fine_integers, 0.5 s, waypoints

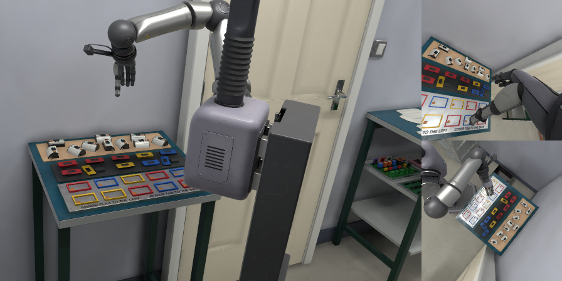R 407 -184 1181, -1 0 -100, 26 -97 0, 81, tips 13 -10 103, 18 89 104, 3 90 105, -11 90 102. Base. Camera -142 967 1626, 21 -89 -41, -95 -28 13
40663,-18407,118054,-31109,-4147,105,8060,1253,-1034,10330,1774,8898,10428,331,8962,10528,-1054,8989,10218,0,0,0

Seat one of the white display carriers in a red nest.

40306,-18399,118181,-31094,-4146,69,8060,1251,-1032,10330,1776,8897,10428,329,8961,10529,-1056,8988,10219,3411,-3140,-6
